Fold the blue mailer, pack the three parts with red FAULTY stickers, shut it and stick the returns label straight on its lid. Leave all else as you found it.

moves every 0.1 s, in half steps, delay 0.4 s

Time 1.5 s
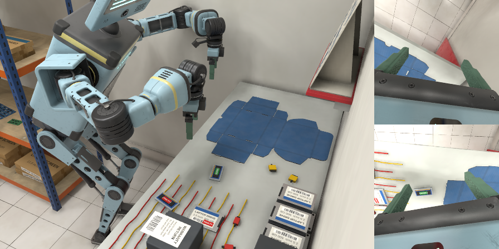C534 R501666488500600500516500599110e446623434 L526664596500600499516501599110e492621665

hold
R500494500e502506501 L500494500e501508498
R500478500e505516504 L500478500e503518495
R500462500e505512507 L500462500501500498500e503514490
R500450500499500497500e506502510 L500450500e502504487
R500450500e507498512 L500448500e501500485
R500456500e505490513 L500454500500500500500e498492486
R501458498e503484512 L500460500e495486487
R500462500e502484514 L501462498e495488487
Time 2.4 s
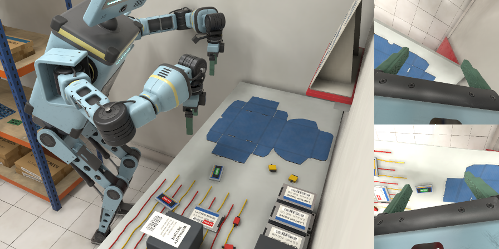C534 R501658488501600500516500599110e447625435 L526656596501600499516501599110e492623663

R500474500499500502500e499492515 L500474500e494494486
R500492500e500508513 L500492500499500502500e494510486
R500504500501500503500e500514509 L500504500e498516490
L500506500502500501500
R500496500
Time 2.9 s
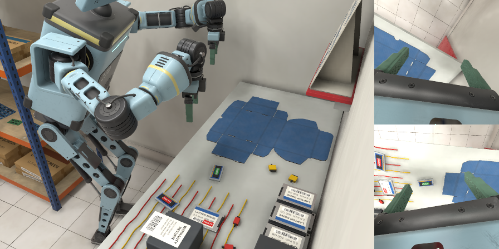C534 R501647488501600500516500599110e448622439 L526645596501600499517501599110e491620659

hold
hold
L500500500
L499502497499504502500
L500504496499510502500
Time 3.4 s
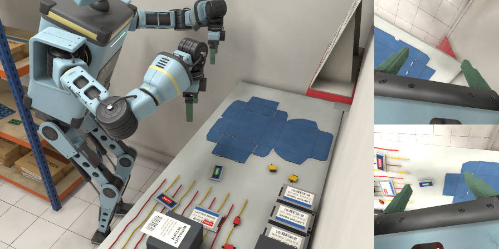C534 R501647488499600500516500599110e448623440 L526646596500600500516500599110e491622658

L500506491498516504500e501494498
L501510489497520505500e503490499
L502512487497526505500e504490497
L500514487497530505500e503494495
L502514483495534506500e503490495
L502520483492538507500e503490495
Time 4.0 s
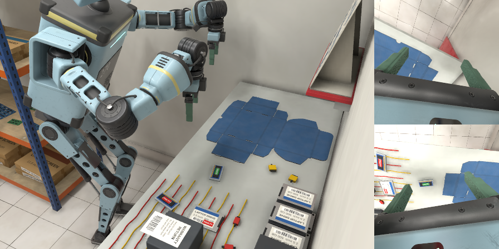C534 R501647488500600500516500599110e448623440 L526647595498600499525502597110e491621657

L502522483492542507500e504492493
L503520481492544507500e504486493
L503524481490546506500e506484492
L504522482488548505500e505482494
L508524484487548505500e504486491
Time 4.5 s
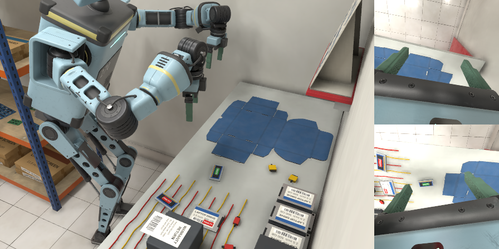C534 R501647488500600500516500599110e448623440 L526652591491600496554509584110e492619656

L510522485485548504500e504484491
L511524487485548504500e504482491
L513522491484546501500e504484493
L517520493483544498500e504484493
L518522495484544497500e504484491
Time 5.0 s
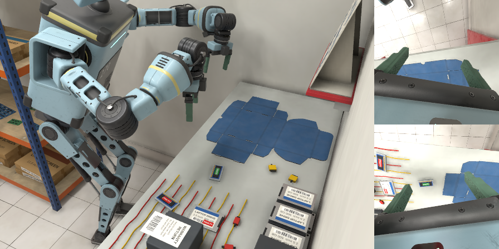C534 R501647488500600500516500599110e448623440 L528658586483598491584519551110e494615653

L520520496484542497500e502484492
L521516497483540494500e500482496
L524516501484538492500e499484497
L525514503485536490500e502486496
L525510503487532489500e503488495
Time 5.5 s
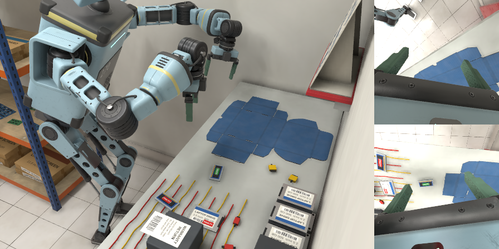C534 R501647488500600500516500599110e448623440 L532664584478596485597523509110e494611651

L526510506489530490500e500488496
L526508506489528490500e501486494
L523506507490524488500e501488498
L521504508492520489500e500490500
L519504507495516491500e498492499
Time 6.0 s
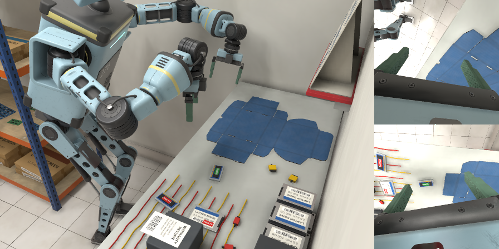C534 R501647488500600500516500599110e448623440 L539668584480596479595514473110e495607649

L515502505496512494500e499492497
L512502503495510496500e497494501
L507502504497506496500
hold
hold
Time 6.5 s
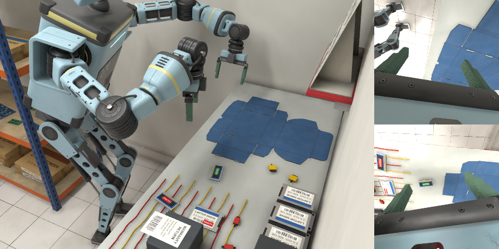C534 R501647488500600500516500599110e448623440 L545669586484596475589503454110e495604649

hold
R502500501
R504502511500496500500
R509504527503490499500
R516508548504484500500e523496520
R521510566506478501500e534490530
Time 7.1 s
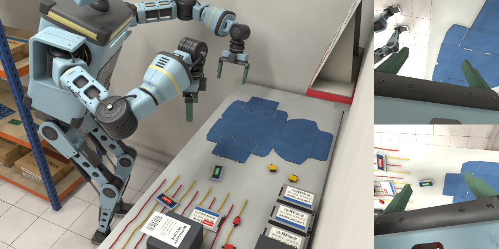C534 R501647488500600500516500599110e448623440 L546670586486596474587500451110e495604649

R525512586509472500500e540486537
R525516604509466500500e547484550
R524516619509462500500e552480561
R520518628509458500500e554480571
R514520634508456497500e552474577
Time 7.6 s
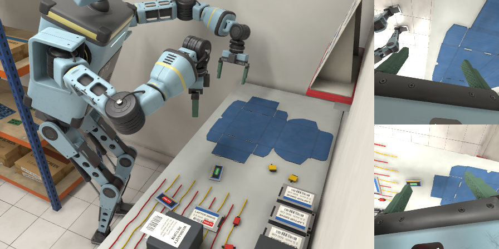C534 R505649503499600505498495600110e456622447 L546670587485596475587500451110e495604649

R508522638506454496500e548466584
R503524635504454493500e544462588 L500498500
R499528629502456492500e537462592
R497528619500458491500e530462593
R496528609498460490500e520462590
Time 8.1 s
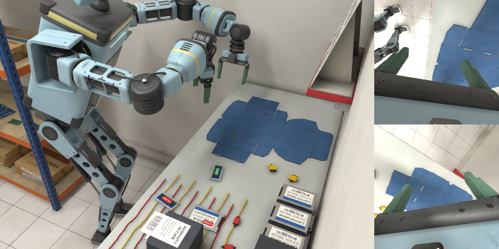C534 R509655537496599510460489591110e470615467 L546669586485596475587500451110e495604649

R495530598498464490500e516466590
R496528585496468489500e507464581
R496526572495470488500e503472575 L500502500
R500518558495474487500e499474562
R499520547496480489500e497480552
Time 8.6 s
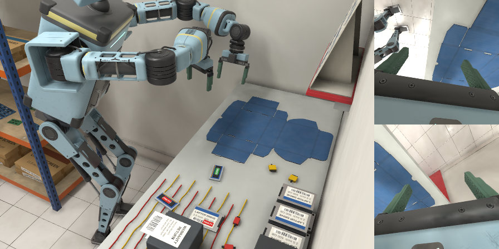C534 R508663569500600508428495569110e477605493 L546669587486596474587500451110e495604649

R501514534497484492500e496484540
R500510522498488495500e496486527
R501504512
R501502503
hold
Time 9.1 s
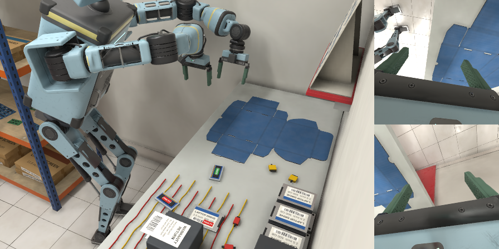C534 R507669583508600505414505551110e476598509 L546669587485596474587500451110e495604649

hold
hold
B501498500
B504494501
B509488501
B514482502
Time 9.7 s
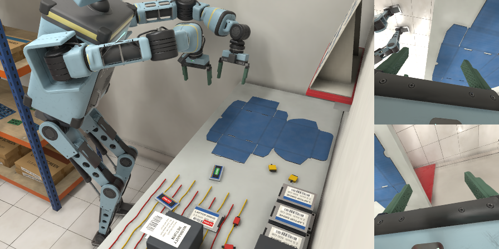C534 R507669585509599505413506549110e476598511 L546669586485596475587500451110e495604649

B518476503
B521472503
B523469503
B525466504
B526465504
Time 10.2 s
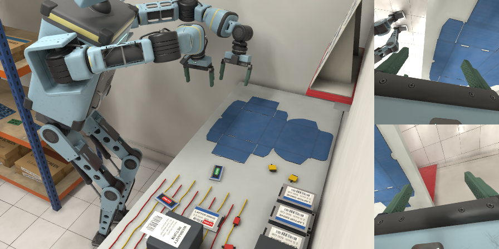C534 R511669578509599505413506549110e481598503 L550669579486596474588500452110e499604641

B526465504
B525466504
B524468504
B521471503
B518475503
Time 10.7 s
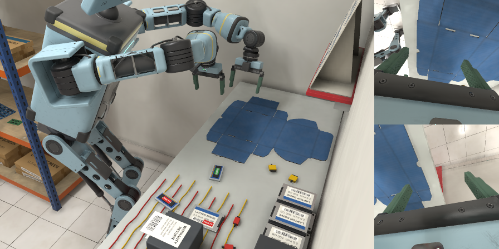C534 R521669559509599505412506548110e492598484 L560669561486596474588500453110e508604622

B515480502
B511486502
B506492501
hold
hold
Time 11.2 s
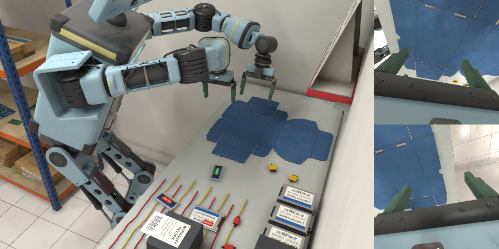C534 R530669544509599505412506547110e501598469 L569669546486596474589500454110e516604607

hold
hold
hold
R491508500500500496466 L503516490500500500460
R483516503497500492500 L504534482500500500460
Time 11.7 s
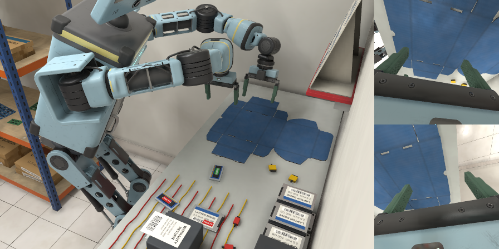C534 R531669542509599505412506546110e503598467 L570669545486596474589500454110e517604605

R479520503497498492500 L503544484500500500460
R479520501498498490500 L503544488500500500460
R481520502498500490500 L503546495501500498460
R480520504498500490500 L500546496501500498460
R479520503497500492500 L499546497500500500460e500518491
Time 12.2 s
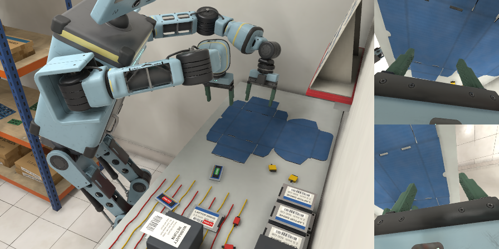C534 R528672542514599504412510546076e502597467 L571675542486596474589500454075e518608602

R479520503497500492500 L500546500500500500469
R479520501498500490500 L500544500
R479520501496498489500 L500546500
R479520501495498491500 L500548500
R479522501497500492500e502520505 L496548500
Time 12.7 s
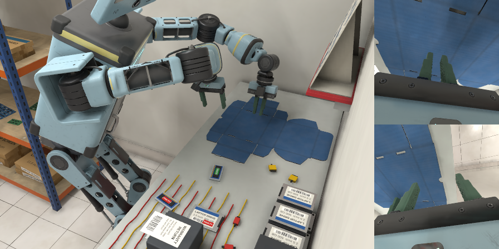C534 R523678543522597502413519545076e502597469 L571688541487596474589500454003e519614599

R479520501498500490500e505538498 L477530502
R481522502498500490500e504540500 L454530504
R483522503497500492500e502530505 L433530505
R482520505497500492500e500524509 L421530506e488494543
R488510503e499514506 L420530505e489494537
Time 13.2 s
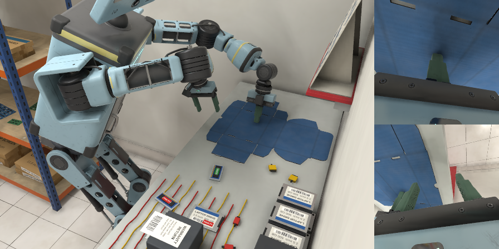C534 R517683543532595500415529544076e502600471 L570696541489596474589498455000e518619599

L426530506e490500530
L446530505e493506519
hold
R503500499
hold
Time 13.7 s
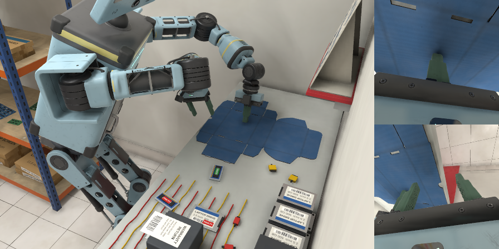C534 R513687543537593499417534544076e502606473 L556696542490596473589497455000e515614610

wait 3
R502500501
hold
hold
R519532485500494500500 L480528504
R534560468498490499500
R536548468 L483526503
R528514483
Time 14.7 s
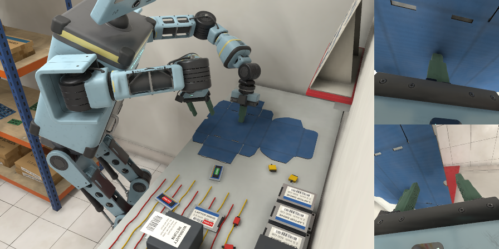C534 R513687543537593498417534544076e502606473 L555696542490596473589497455000e515614611

R517488493
R517470493
R523462489e501470485
R528460489e500468487
R535464488e500472487
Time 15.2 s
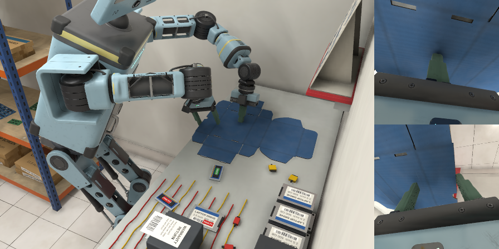C534 R519695538536593500414533539077e503610468 L554696542489596474589497455000e515614611

R541470484
R550476480
R554484475
R558490473498502490500
R559498471496500485500
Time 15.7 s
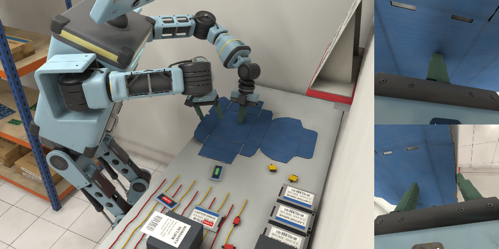C534 R522686536535594500414532539078e504604464 L554696542490596473589497455000e515614611

R558508473495500482500
R553518473496500485500e501502498
R545526477496500489500e501508498
R536526482
R528520485
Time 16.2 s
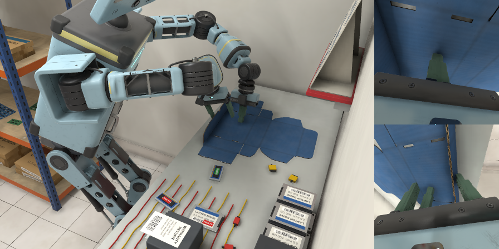C534 R536683531541591500416538539076e504603460 L554696542490596473589497455000e515614611

R527518486
R525516485
R521510488496502494500 L485526504
R504484497498504504500 L492524503
R483454507502504514500 L496524503
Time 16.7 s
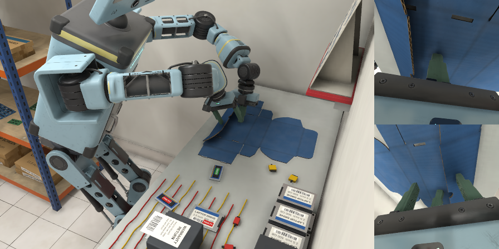C534 R541686528544590500417541538077e504605459 L554696542490596473589497455000e515614611

R462440519505502522500 L497522501
R452446525505502527500
R469468518503502517500
hold
hold
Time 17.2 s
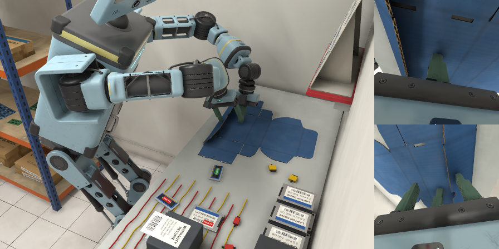C534 R538680529535594501414532540076e504602457 L554696542488596474589499454000e515614611

hold
hold
hold
R504504500
hold
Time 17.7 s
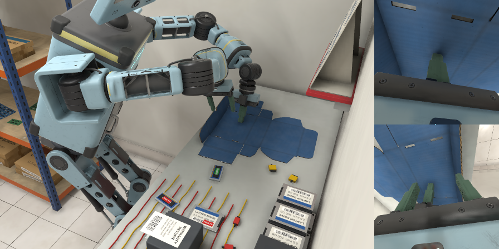C534 R532675532526597502412523542076e504600457 L554696542487596474589499454000e515614610

hold
hold
R465500490507498504480e498490468
R426498477516498508500e496486436
R413496468519498507500e494492430
R412498470519498507500e492500429
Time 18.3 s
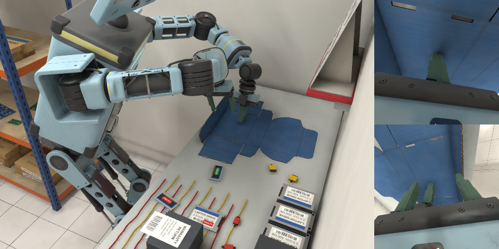C534 R532675532526597502412523542076e504601458 L554696542487596474589500454000e515614610

R411500472518498509500e491506433
R414504471518498509500e489510437
R426524475519498507500e489526446
R441550480518498509500
R464574487513498506500
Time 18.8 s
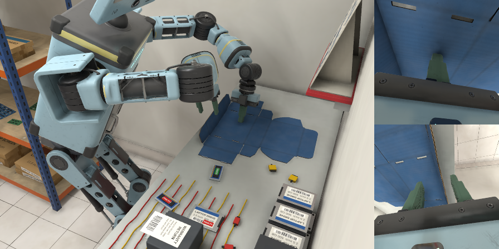C534 R513674525521596516410512542056e502599440 L554696542487596474589500454000e515614610

R494582490507498504500
R528556478
R555522465e488498470
R576506468e492482476
R586502484e497488492
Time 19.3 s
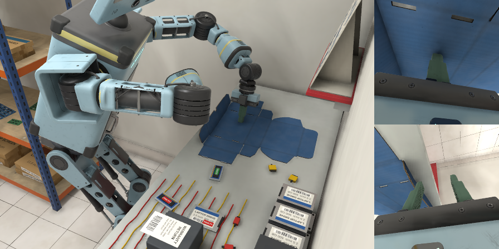C534 R497686520515594530409501542056e500612429 L554696542487596474589500454000e515614610

R581504511e507496517
R575506534
R556504559
R540502569500500500474
R518502549
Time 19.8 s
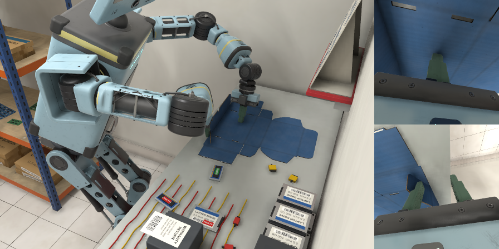C534 R513690514514594531409500541056e499611426 L554696542487596474589499454000e515614610

R504502520
R501502503
hold
hold
R500502500500500500490
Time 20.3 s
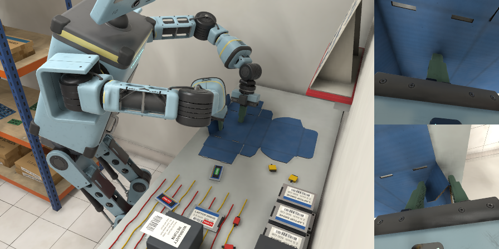C534 R523691528514594531409500541034e502613438 L554696542487596474589499454000e515614610

R500502500500500500490
R503502499500500500490
R503502499500500500490
hold
R503502499
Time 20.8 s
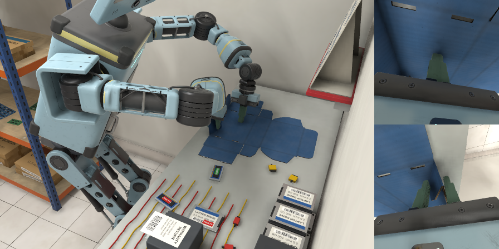C534 R523691528514594531409500541020e502613438 L554696542487596474589499454000e515614610

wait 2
R504502495499500502519
R504500487499500502540
R504496473500500500540
R501488461500502500540e492482467
R493476454500502500540
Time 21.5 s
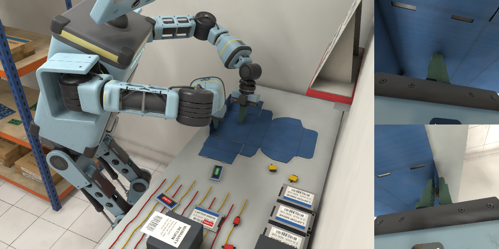C534 R523691528514594531409500541011e502613438 L554696542487596474589499454000e515614610

R486460460500500500529
R492436471
R500420482499502502500
R503436488500516504500e492456489
R502462487499530506500
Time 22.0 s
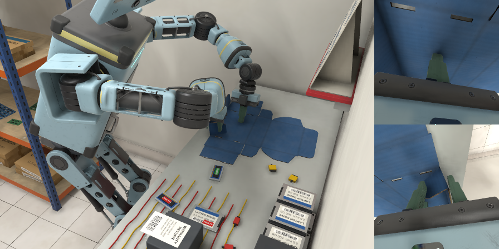C534 R521686518515594531409500542059e500608429 L554696541487596474589499454000e515614610

R508482484498536508500
R519492480500536509500
R528502478500536509500
R530508479498536508500
R532510480498538508500e502498505
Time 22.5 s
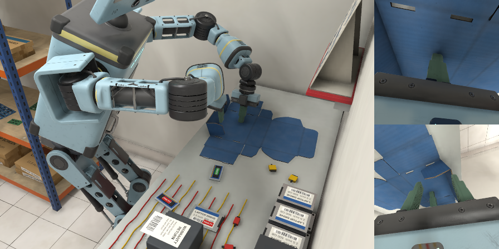C534 R521671513516595528418497558060e498599425 L554696541488596474589499454000e515614610

R534510481498538508500e503496508
R536510482499536506500
R534512481499536506500
R535512479498536508500
R535510479498536508500
